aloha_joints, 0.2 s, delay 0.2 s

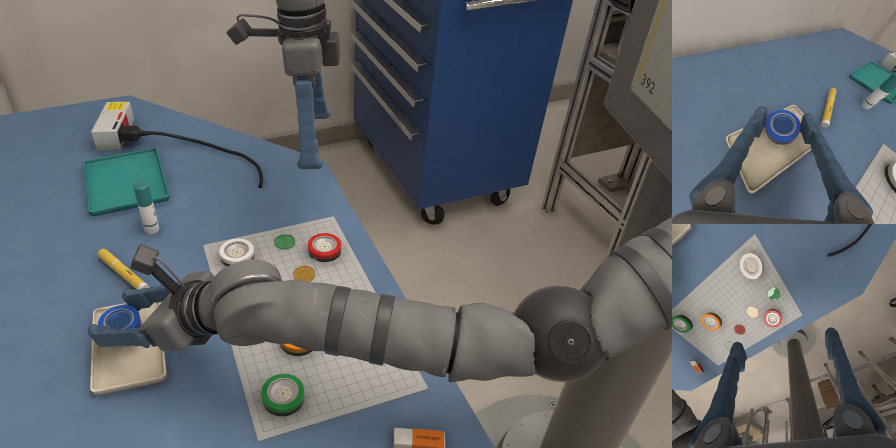R joints 102 21 -96 78 -112 113 -151, 581 -84 199, -7 2 -100, -17 -98 0, 124. L joints 56 14 -40 48 -132 40 -32, 864 115 53, 75 -44 -49, -50 -86 0, 53. Camera 631 710 692, -8 -76 -64, -99 10 0
[0.984, 0.237, -0.700, 0.835, -2.299, 0.699, -0.565, 0.43, 1.789, 0.372, -1.680, 1.355, -1.947, 1.967, -2.637, 1.00]

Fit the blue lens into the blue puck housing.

[0.982, 0.235, -0.700, 0.829, -2.297, 0.693, -0.568, 0.35, 1.788, 0.372, -1.680, 1.355, -1.947, 1.967, -2.638, 1.00]
